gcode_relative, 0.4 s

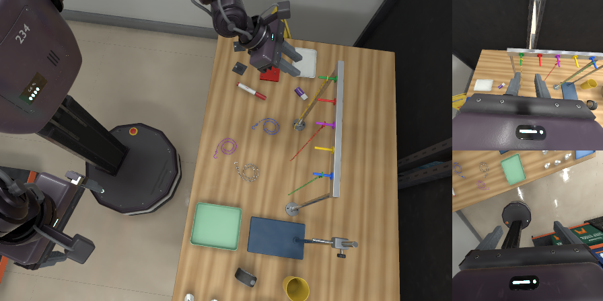R 381 -228 1364, 0 0 -100, 0 -100 0, 110. L 630 266 1260, 77 16 -62, 20 -98 -1, 30. Base. Camera 615 -160 1873, -9 26 -96, 93 37 1

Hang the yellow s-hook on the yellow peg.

T1 G91 G1 X-0.3 Y0.0 Z0.1
T2 G91 G1 X19.1 Y19.6 Z-22.2 A0.4 B-6.8 C1.6 S29.9
